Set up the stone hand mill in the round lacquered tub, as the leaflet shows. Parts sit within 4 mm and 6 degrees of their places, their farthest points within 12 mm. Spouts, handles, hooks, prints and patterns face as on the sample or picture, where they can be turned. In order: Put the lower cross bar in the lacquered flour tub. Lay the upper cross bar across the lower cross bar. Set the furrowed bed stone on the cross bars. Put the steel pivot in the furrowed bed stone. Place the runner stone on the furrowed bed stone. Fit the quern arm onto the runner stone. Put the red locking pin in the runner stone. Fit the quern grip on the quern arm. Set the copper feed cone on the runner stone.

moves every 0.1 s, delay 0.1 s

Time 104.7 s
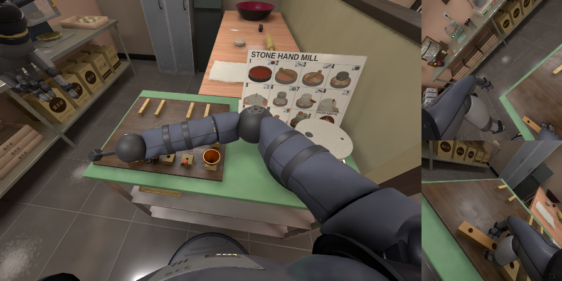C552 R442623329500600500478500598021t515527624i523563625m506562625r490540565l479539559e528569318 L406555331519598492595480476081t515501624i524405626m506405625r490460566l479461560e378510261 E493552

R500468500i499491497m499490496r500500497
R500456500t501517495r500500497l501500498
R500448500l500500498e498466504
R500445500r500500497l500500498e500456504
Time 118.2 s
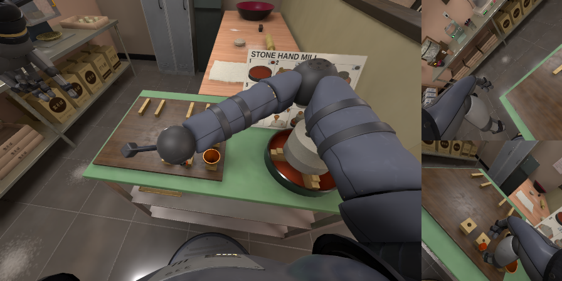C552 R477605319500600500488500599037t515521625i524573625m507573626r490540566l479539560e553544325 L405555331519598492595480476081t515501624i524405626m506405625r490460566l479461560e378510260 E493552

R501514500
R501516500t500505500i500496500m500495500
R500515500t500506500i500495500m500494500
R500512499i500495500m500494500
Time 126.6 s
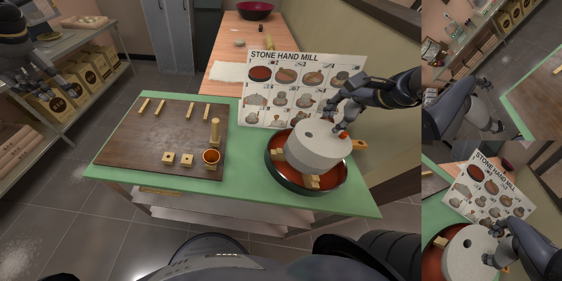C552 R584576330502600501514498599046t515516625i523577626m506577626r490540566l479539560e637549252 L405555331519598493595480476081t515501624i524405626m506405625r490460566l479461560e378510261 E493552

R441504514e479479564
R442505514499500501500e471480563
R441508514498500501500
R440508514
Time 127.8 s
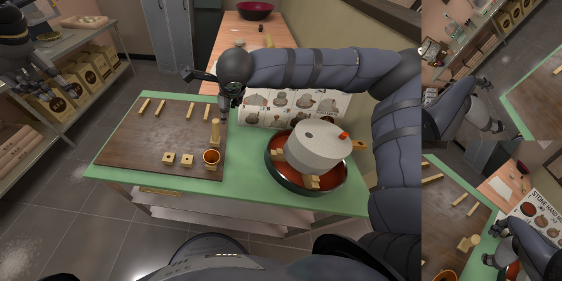C552 R511586347500600494514506599046t515516625i523577626m506577626r490540566l479539560e587536318 L405555331519598492595480477081t515501624i524405626m506405625r490460566l479461560e378510260 E493552

R495501501
hold
hold
hold
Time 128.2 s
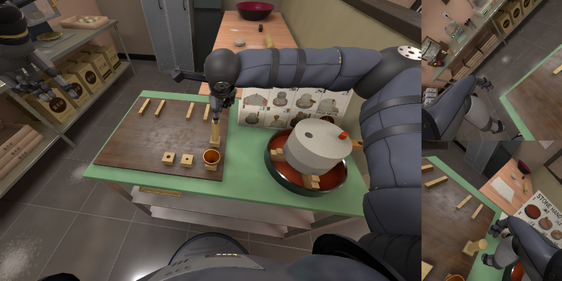C552 R505587349500600494514506599046t515516625i523577626m506577626r490540566l479539560e583536319 L405555331519598492595480476081t515501624i524405626m506405625r490460566l479461560e378510261 E493552

hold
R500507500
R500515500
R501523500
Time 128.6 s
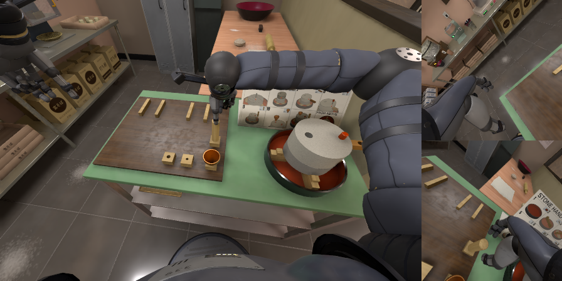C552 R505589349500600494514506599046t515516625i523577626m506577626r490540566l479539560e583537320 L405555331519598492595480476081t515501624i524405626m506405625r490460566l479461560e378510261 E493552

R501530500
R500533500
R500533500
R499529500
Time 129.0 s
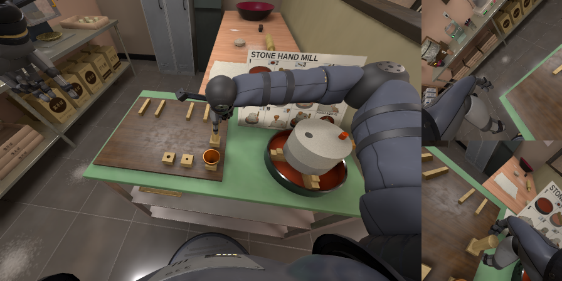C552 R505602349500600494514506599046t515516625i523577626m506577626r490540566l479539560e583543320 L405555331519598492595480476081t515501624i524405626m506405625r490460566l479461560e378510260 E493552

R499524500t500506500i500495500m500495500
R498519500t500507500m500494500
R498514500i500494500m500494500
R498507500t500505500i500494500m500494500
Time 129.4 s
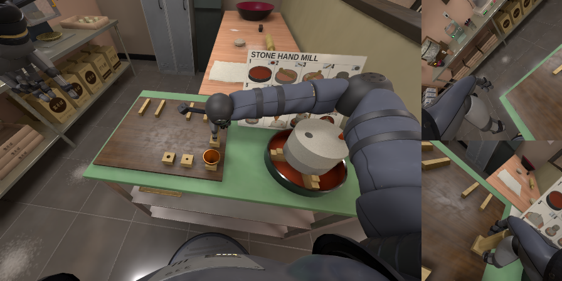C552 R505612349500600494514506599036t515522625i523573626m506572626r490540566l479539560e582549321 L405555331519598492595480476081t515501624i524405626m506405625r490460566l479461560e378510260 E493552

Rt500505500i500494500m500494500
Rt500499500i500494500m500494500
Rt500498500i500494500m500493500
Ri500496499m500493499
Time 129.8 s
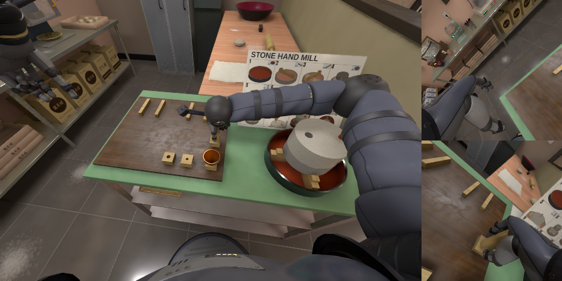C552 R504613349500600494514506599026t515524625i523566626m506566626r490540566l479539560e581550321 L405555331519598492595480476081t515501624i524405626m506405625r490460566l479461560e378510260 E493552

Rt501509498m500497498
Rt501517496i499495498m500495497r500500497l500500498
R500500499t502520495i499492498m499493496l501500497
Rt501517495m499491496r500500497
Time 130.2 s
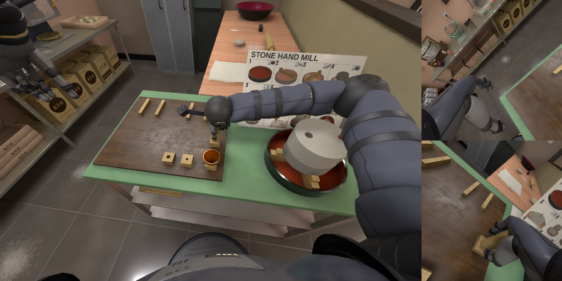C552 R504613349500600494514506599022t515527624i523565625m506564626r490540564l479539558e581550321 L405555331519598492595480476081t515501624i524405626m506405625r490460566l479461560e378510260 E493552

Ri499491497r500500497l501501497
R500498500r500500497
R500491500r500500497l500500498
R501482500r500500497l500500498
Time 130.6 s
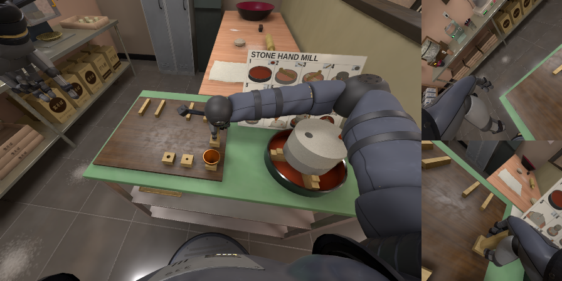C552 R504613349500600494514506599021t515528624i524564625m506564625r490540561l479540555e581550321 L405555331519598492595480476081t515501624i524405626m506405625r490460566l479461560e378510260 E493552

R507474498
R515468496500501500500t502516496r500501498l500501498
R528465494500502500500
R540466492500503500500
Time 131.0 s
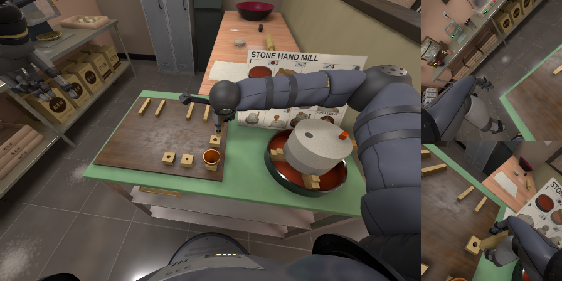C552 R509601348499600494515506599021t515528624i524564625m506564625r491541558l479540553e585545320 L405555331519598492595480476081t515501624i524405626m506405625r490460566l479461560e378510260 E493552

R547469490500503500500r499501499l500501499
R549472489499503500500
R549474489499503500500
R550475489500503500500m500492497r500501499l500501499
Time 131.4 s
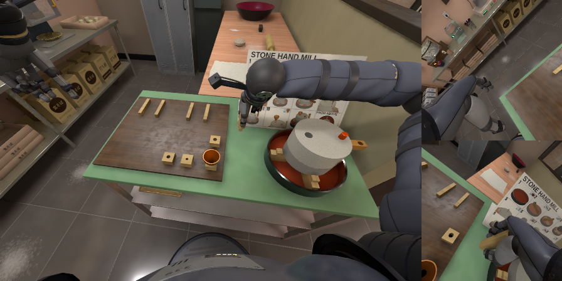C552 R530587343498600494520506598021t515528624i524564625m506564625r490541557l478541552e603539309 L405555331519598492595480476081t515501624i524405626m506405625r490460566l479461560e378510260 E493552

R551477489500503499500
R552478489499503499500
R552479489499504500500
R552481489500504500500
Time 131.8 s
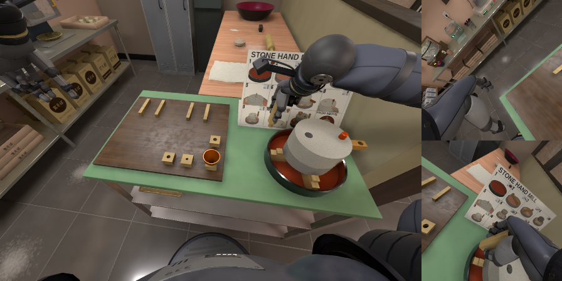C552 R553577338498600494525506597021t515528624i524564625m506564625r490542556l478542551e621539291 L405555331519598492595480476081t515501624i524405626m506405625r490460566l479461560e378510260 E493552

R553482489500503499500
R553484488500503499500
R554486488500504500500
R554488489500504500500
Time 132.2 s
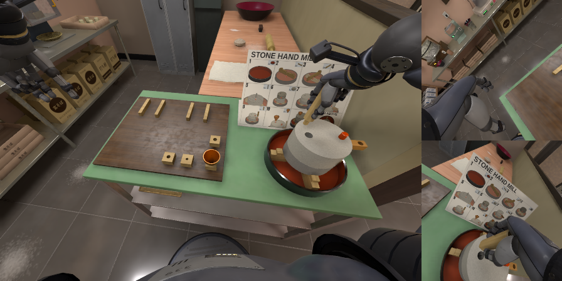C552 R576570333498600494530506595021t515528624i524564625m506564625r490542556l478542551e633543270 L405555331519598492595480476081t515501624i524405626m506405625r490460566l479461560e378510260 E493552

R555491489500504499500
R555494488500504499500
R554500488500504500500e504518462 Le500500499
R553508488500503500500e500519466
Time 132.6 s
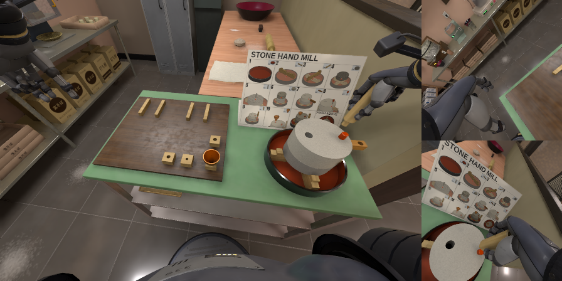C552 R601566328498600495536506593021t515528624i524564625m506564625r490542556l478542551e637549251 L405555331519598492595480476081t515501624i524405626m506405625r490460566l479461560e378510260 E493552

R545519490500503500500
R534528493
R519527496500501499500
R507520498
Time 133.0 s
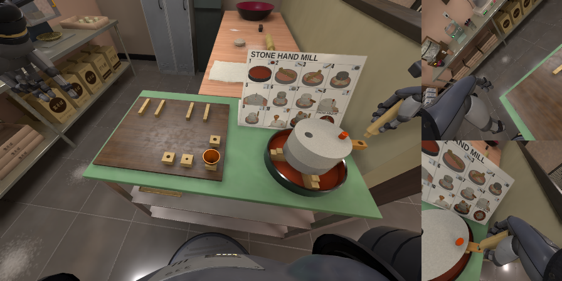C552 R619576324497600494539506592021t515528624i524564625m506564625r490542556l478542551e637557236 L405555331519598492595480476081t515501624i524405626m506405625r490460566l479461560e378510260 E493552

R501510500
R499503500
hold
hold
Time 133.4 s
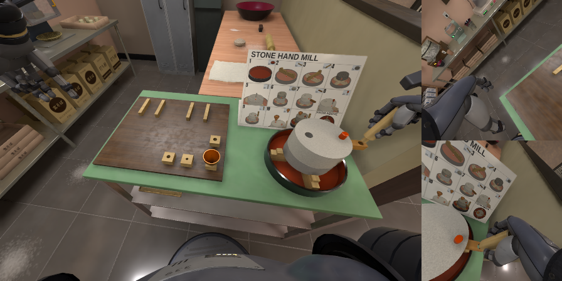C552 R620580324498600495539506592021t515528624i524564625m506564625r490542556l478542551e637557232 L405555331519598492595480476081t515501624i524405626m506405625r490460566l479461560e378510260 E493552

hold
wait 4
R501505501500500501500
R502511501500500502500
R502513501
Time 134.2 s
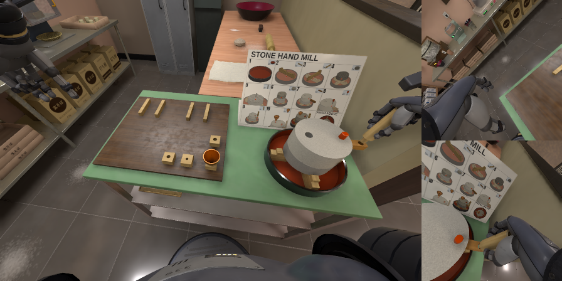C552 R620581324497600495539506592021t515528624i524564625m506564625r490542556l478542551e637557232 L405555331519598492595480476081t515501624i524405626m506405625r490460566l479461560e378510260 E493552

R501513500
R500515499e499505495
R500519500
R500522500
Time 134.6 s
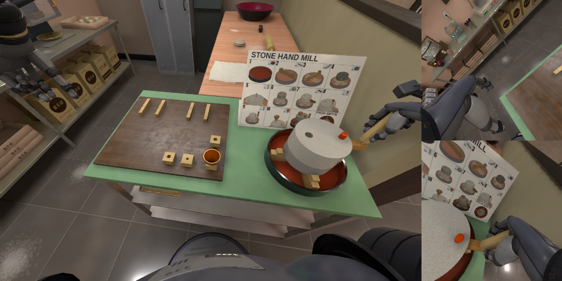C552 R621585325496600496539505592021t515527624i524563625m506563625r490542556l478542551e637558231 L405555331519598493595480476081t515501624i524405626m506405625r490460566l479461560e379510261 E493552

R500524499499500501500
R501527499
R501527500
R501522500
